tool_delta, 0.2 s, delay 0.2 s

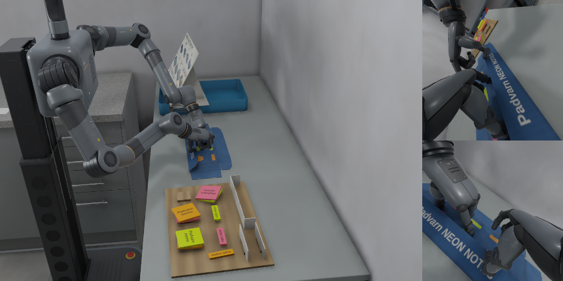R -60 871 1545, 10 97 21, 93 -16 32, 32, tips 18 13 110, 27 80 112, 6 44 74, -13 40 67. L -66 894 1662, 31 95 5, -20 2 98, 71, tips 17 12 121, 29 -108 123, 6 -44 75, -13 -40 67. Base. Camera 909, -1 47 88, 100 3 0

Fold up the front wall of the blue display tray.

R500505492500500500496t500504499i499496499m500500500r500500500 L511503516498502503485t501495501i500499499m500500500r500500500 B500500500
